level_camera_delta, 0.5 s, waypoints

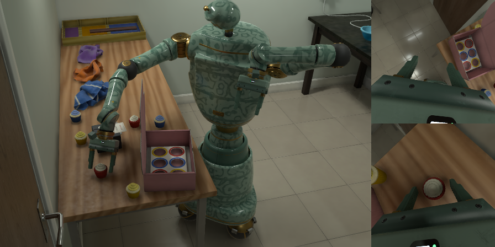R -334 1043 1224, -14 84 -53, -96 0 26, 80. L 240 778 1260, -24 86 -44, -88 0 47, 74. Base. Camera 1083, 1 56 83, 100 -1 0

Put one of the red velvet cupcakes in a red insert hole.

R501500501500500500494 L500500500500500500500
